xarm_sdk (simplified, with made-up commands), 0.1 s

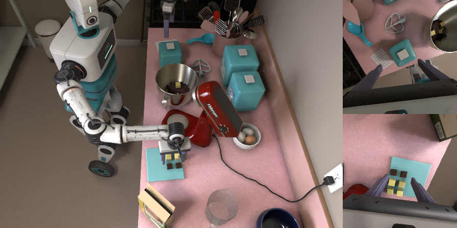R 566 -388 66, -1 0 -100, -93 -38 1, 81. L 390 288 268, 0 0 -100, 0 -100 0, 128. Base. Camera 634 -901 1186, -10 56 -82, 98 22 3
right.set_servo_cartesian([566.1, -387.7, 66.0, 179.5, 0.3, -67.8])
right.set_gripper_position(539)
left.set_servo_cartesian([389.7, 287.6, 268.2, 180.0, 0.0, 0.1])
left.set_gripper_position(850)
base.move(0.0, 0.0, 0.0)

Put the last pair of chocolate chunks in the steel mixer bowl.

right.set_servo_cartesian([573.6, -392.8, 57.3, 179.9, -0.1, -67.9])
left.set_servo_cartesian([389.3, 287.6, 268.0, 180.0, 0.0, 0.1])
